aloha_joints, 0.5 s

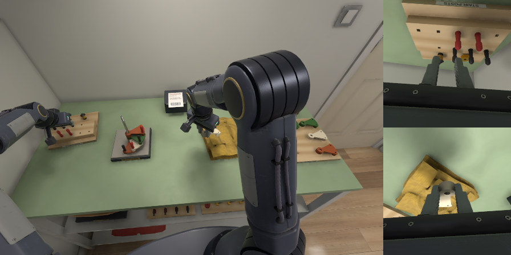R joints -38 38 -40 100 -8 46 61, 492 -196 147, 10 -15 -98, 77 63 -1, 25. L joints 20 52 9 60 -23 31 -10, 723 365 113, 56 -3 -83, 5 100 0, 25. Torso joints 497. Base. Head -15 49. Camera 49 -20 728, 63 -17 -76, -27 -96 0
[0.344, 0.916, 0.151, 1.054, -0.403, 0.539, -0.171, 0.23, -0.669, 0.660, -0.696, 1.741, -0.141, 0.802, 1.060, 0.23, 0.497, 0.000, 0.000, 0.000, -0.269, 0.859]

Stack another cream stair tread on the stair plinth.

[0.343, 1.140, 0.207, 0.630, -0.376, 0.708, -0.285, 0.23, -0.893, 0.859, -0.652, 1.481, -0.207, 0.895, 1.179, 0.14, 0.497, 0.000, 0.000, 0.000, -0.269, 0.859]
